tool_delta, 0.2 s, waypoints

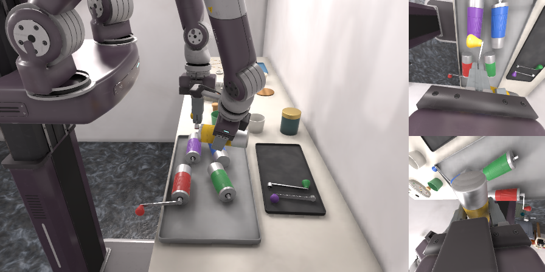R 37 399 664, -17 85 49, -25 44 -86, 50. L -22 392 753, -2 99 -12, 99 1 -12, 1. Base. Camera 576, 0 51 86, 100 1 0

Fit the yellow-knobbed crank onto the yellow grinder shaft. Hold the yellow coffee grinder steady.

R502497500502500501490 L487488502502501518499 B500500500
